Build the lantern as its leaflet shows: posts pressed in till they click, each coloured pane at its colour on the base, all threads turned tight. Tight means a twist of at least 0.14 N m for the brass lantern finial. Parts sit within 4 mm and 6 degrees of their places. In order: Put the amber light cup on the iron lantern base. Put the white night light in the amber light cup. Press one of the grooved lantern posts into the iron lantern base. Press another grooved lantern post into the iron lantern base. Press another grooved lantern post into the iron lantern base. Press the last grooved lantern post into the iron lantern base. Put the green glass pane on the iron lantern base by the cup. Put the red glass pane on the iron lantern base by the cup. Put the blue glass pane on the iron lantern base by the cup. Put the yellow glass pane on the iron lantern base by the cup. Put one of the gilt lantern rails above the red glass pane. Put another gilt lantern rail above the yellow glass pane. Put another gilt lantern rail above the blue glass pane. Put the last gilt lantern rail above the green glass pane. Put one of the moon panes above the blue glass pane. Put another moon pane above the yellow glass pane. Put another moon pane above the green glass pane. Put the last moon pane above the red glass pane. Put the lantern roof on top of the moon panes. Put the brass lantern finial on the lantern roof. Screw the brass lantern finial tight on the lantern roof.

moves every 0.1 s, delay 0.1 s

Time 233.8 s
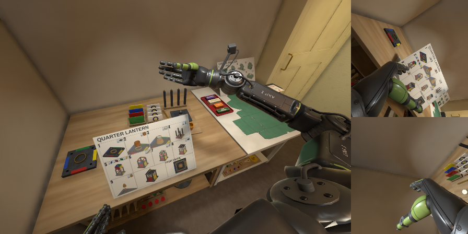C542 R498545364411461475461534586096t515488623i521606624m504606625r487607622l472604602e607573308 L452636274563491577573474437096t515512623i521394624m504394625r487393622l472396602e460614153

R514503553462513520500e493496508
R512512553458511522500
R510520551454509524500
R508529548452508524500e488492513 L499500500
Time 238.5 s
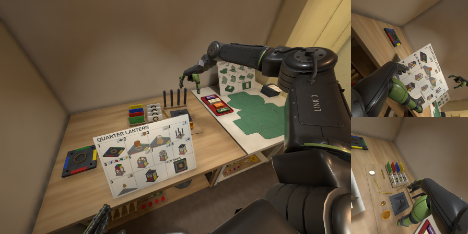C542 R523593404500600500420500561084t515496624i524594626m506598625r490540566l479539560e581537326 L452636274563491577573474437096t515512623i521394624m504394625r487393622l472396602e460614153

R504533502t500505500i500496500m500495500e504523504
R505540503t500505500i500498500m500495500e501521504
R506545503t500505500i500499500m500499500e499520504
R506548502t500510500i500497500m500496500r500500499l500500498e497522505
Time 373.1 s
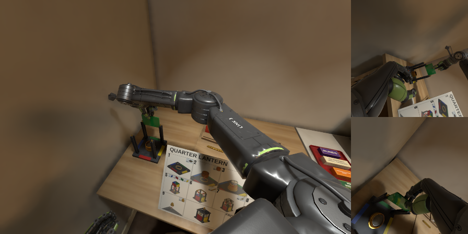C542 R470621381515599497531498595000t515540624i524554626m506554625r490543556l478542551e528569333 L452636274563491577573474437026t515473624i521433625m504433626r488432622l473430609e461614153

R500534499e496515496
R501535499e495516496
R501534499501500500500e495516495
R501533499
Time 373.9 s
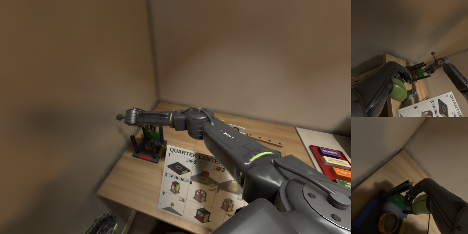C542 R470649381515599497531498595000t515540624i524554626m506554625r490543556l478542551e524582329 L452636274563491577573474437026t515473624i521433625m504433626r488432622l473430609e461614153

R501505500
hold
hold
Rt503514495
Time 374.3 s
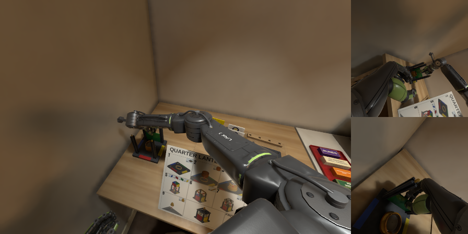C542 R470652381515599498531498595000t514540624i524553625m506554625r490543556l478542551e523584328 L452636274563491577573474437026t515473624i521433625m504433626r488432622l473430609e461614153

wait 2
Rt501507498i499496499m500497499
Rt499500500i500499500m500499500
Rt500498500i500502500m500502500
Rt500496500i500505500m500504500
Rt500490499i500511500m500511499r500499502l500499501
Ri500510500r500496503l501497503
R501499499t500494500m500506500r500499505l501498505
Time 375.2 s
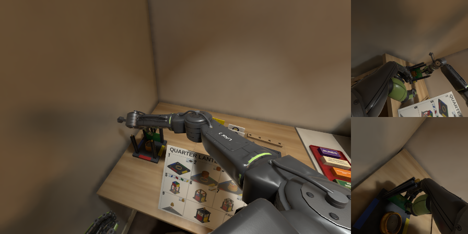C542 R470652381515599498531498595009t514535624i524559626m506559625r490543556l478542551e523584328 L452636274563491577573474437026t515473624i521433625m504433626r488432622l473430609e461614153

Rr500499504l500499503
R501494499i499500500r500501505l500500502
R500486499i500499500r500499505l500500502
R500475500
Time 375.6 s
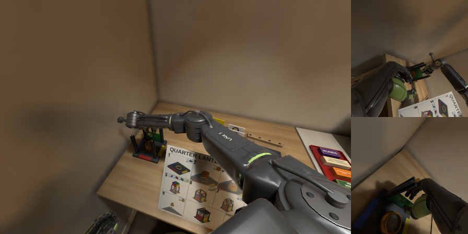C542 R470651381515599498531498595022t514529624i524565626m506565625r490541561l478539555e524584328 L452636274563491577573474437026t515473624i521433625m504433626r488432622l473430609e461614153

R501466500r500500502
R501457499r500500501l500500502e507477509
R501450498e506473509
R507450500e512476508
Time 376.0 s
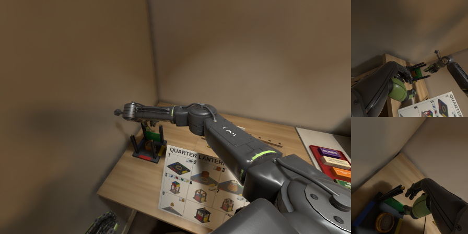C542 R470638381515599498531497595021t515529624i524564626m506565625r490540565l478539557e526577331 L452636274563491577573474437026t515473624i521433625m504433626r488432622l473430609e461614153

R517458501499501500500l501500501e520480508
R531476503l501500501e530488509
R544496505500502500500e541497508
R552508506500502500500e548504505
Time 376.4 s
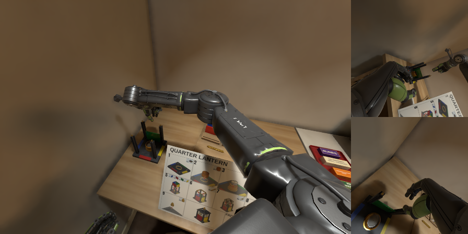C542 R475622381514599498532498595021t515529624i524564626m506565625r490540566l479539559e535569335 L452636274563491577573474437026t515473624i521433625m504433626r488432622l473430609e461614153

R554511506499502500500
R553511505499502500500
R552511505499502500500
R553511506500502500500
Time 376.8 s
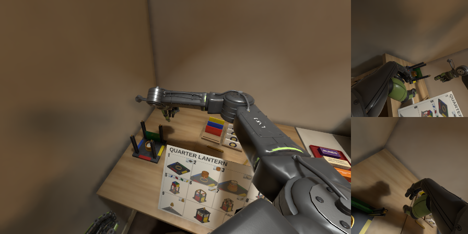C542 R499625384514599496535498594021t515529624i524564626m506565625r490540566l479539559e556571335 L452636274563491577573474437026t515473624i521433625m504433626r488432622l473430609e461614153

R552511506500502500500e543499491
R552510505500502500500e541497489
R552510505500502501500e539498487
R553511505499502500500
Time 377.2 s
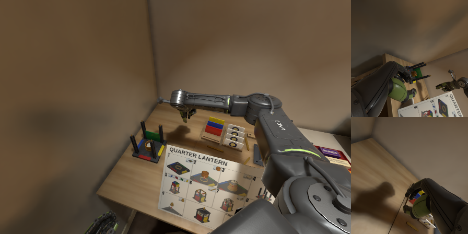C542 R520630386514599496537499593021t515529624i524564626m506565625r490540566l479539559e575571331 L452636274563491577573474437026t515473624i521433625m504433626r488432622l473430609e461614153

R551511505499502500500
R550510506500502500500
R550510506500502500500
R546511505500502500500
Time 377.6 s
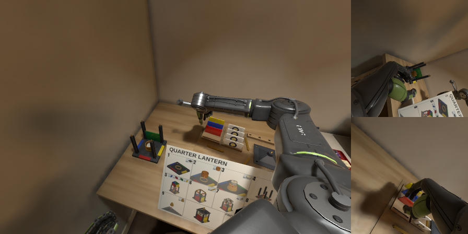C542 R543635388513599494540500592021t515529624i524564626m506565625r490540566l479539559e590570324 L452636274563491577573474437026t515473624i521433625m504433626r488432622l473430609e460614153

R539512504
R525513502500501500500
R512514501
R503511500
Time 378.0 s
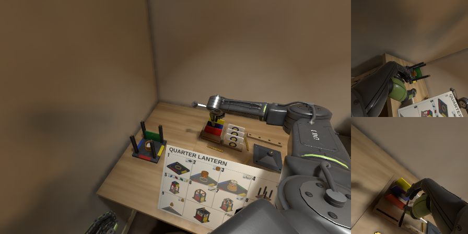C542 R561641390513599494542500591021t515529624i524564626m506565625r490540566l479539559e598571318 L452636274563491577573474437026t515473624i521433625m504433626r488432622l473430609e460614153

R500505500
hold
hold
hold
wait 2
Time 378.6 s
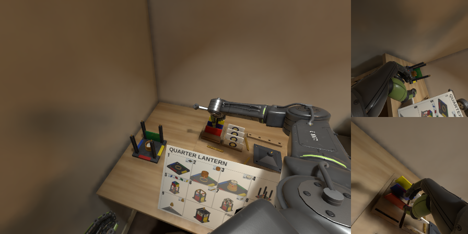C542 R563645390513599494543500590021t515529624i524564626m506565625r490540566l479539559e598572318 L452636274563491577573474437026t515473624i521433625m504433626r488432622l473430609e460614153

hold
R497499500
hold
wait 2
R500504500
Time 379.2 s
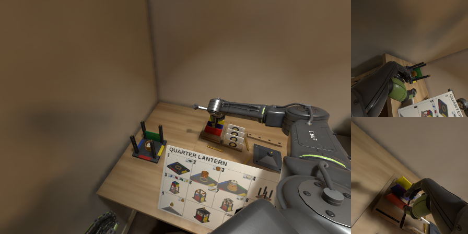C542 R563645390513599494543500590021t515529624i524564626m506565625r490540566l479539559e597572318 L452636274563491577573474437026t515473624i521433625m504433626r488432622l473430609e460614153

R500510501e497501502
R500515500500501500500e496503502
R500516500e496504502
R500515499
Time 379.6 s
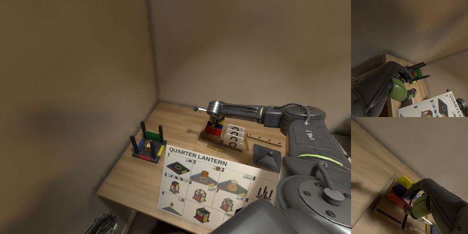C542 R563649391512599494543500590021t515529624i524564626m506565625r490540566l479539559e596573319 L452636274563491577573474437026t515473624i521433625m504433626r488432622l473430609e460614153

R499510500
hold
R499501499
hold
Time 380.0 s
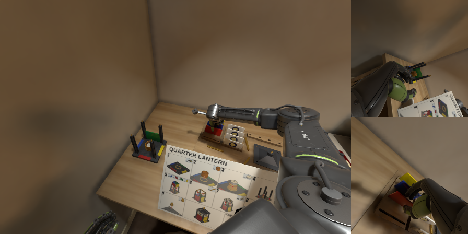C542 R563654391512599493543500590021t515529624i524564626m506565625r490540566l479539559e595574320 L452636274563491577573474437026t515473624i521433625m504433626r488432622l473430609e460614153

hold
hold
Rt500505500i500494500m500495500
hold
Rt500505500i500493500m500495500
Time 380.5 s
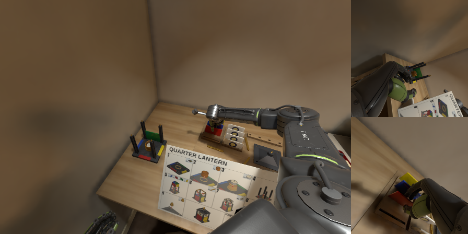C542 R563654391512599494543500590016t515531624i524562626m506562626r490540566l479539559e594574320 L452636274563491577573474437026t515473624i521433625m504433626r488432622l473430609e460614153

Rt500505500i500493500m500495500
Rt500504500i500494500m500495500
Rt500504500i499493499m500494500
Rt500505500m500494500
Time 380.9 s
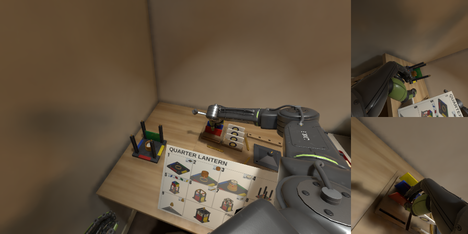C542 R563654391512599494543500590004t515536624i524554626m506556626r490540566l479539559e594574320 L452636274563491577573474437026t515473624i521433625m504433626r488432622l473430609e460614153

Rt500501499i499497499m500499499
Rt501507497i499496498m500499498r500500499l500500499
Rt502512495i498494497m500497497r500500497l500500497
Rt502515495i498492497m500495497
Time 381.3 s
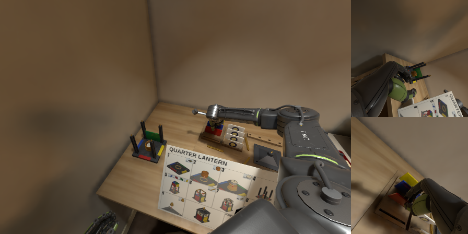C542 R563654391512599494544500590001t515537624i524553626m506554625r490540565l479539559e594574320 L452636274563491577573474437026t515473624i521433625m504433626r488432622l473430609e460614153

Rr500500497
R499494499t501513496r500500497l501501498
R499486499t501512496l501501498
R498477499m499495498r500500497l501501498
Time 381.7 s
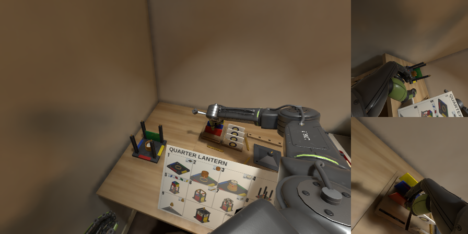C542 R563654391512599494543500590000t515539624i524553626m507553624r490540562l479539556e595574319 L452636274563491577573474437026t515473624i521433625m504433626r488432622l473430609e460614153

R494469497r500500497l500500498
R483466493500499500500
R468470488r500501497l500500498
R458475484500498500500
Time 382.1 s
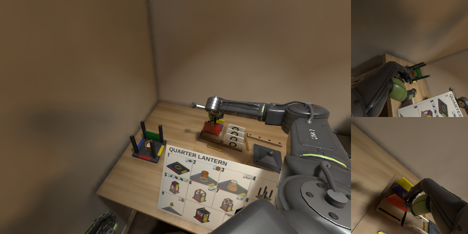C542 R558640389512599494543500590000t514538624i524552626m506554625r490540559l479540553e596570319 L452636274563491577573474437026t515473624i521433625m504433626r488432622l473430609e460614153

R454477483
R455478483500499500500m500494497r499501499l500501499e480497513
R454477483500498500500e478494514
R455478483499498500500e476494514
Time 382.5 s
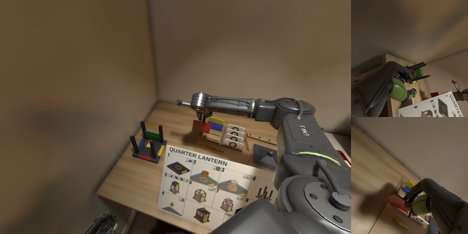C542 R539631382512599495541500591000t514538624i524552626m506554625r490541557l478541552e590570324 L452636274563491577573474437026t515473624i521433625m504433626r488432622l473430609e460614153

R455478482r500502499l500501499
R454477482500498500500
R455477483
R455477483500498500500
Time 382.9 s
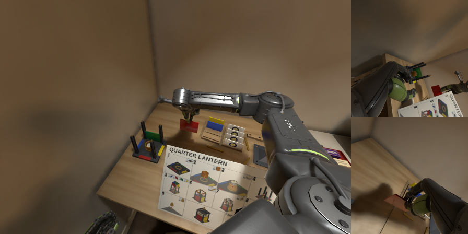C542 R519621375513599495538500592000t514538624i524552626m507554625r490543556l478542551e578568330 L452636274563491577573474437026t515473624i521433625m504433626r488432622l473430609e461614153

R455477482
R455477482499498500500e459484510
R455478482e460473508
R455477482500498500500e458466505 Le501499499
